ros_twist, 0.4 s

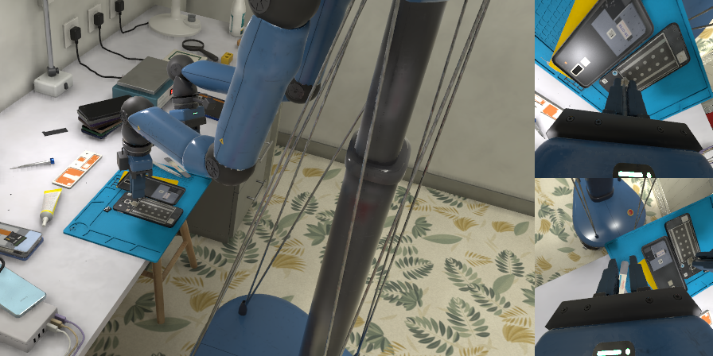R 349 -146 75, -34 33 -88, 25 93 26, 22. L 420 29 48, 0 0 -100, -66 75 0, 13. Base. Camera -130 1092 989, 17 -79 -59, -94 -30 13

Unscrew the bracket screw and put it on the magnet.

right_twist: {linear: {x: 0.000, y: 0.000, z: 0.000}, angular: {x: 0.00, y: 0.00, z: 0.00}}
right_gripper: {position: 0.022}
left_twist: {linear: {x: 0.001, y: 0.001, z: 0.000}, angular: {x: 0.00, y: -0.01, z: -2.07}}
left_gripper: {position: 0.013}
cmd_vel: {linear: {x: 0.000, y: 0.000}, angular: {z: 0.000}}
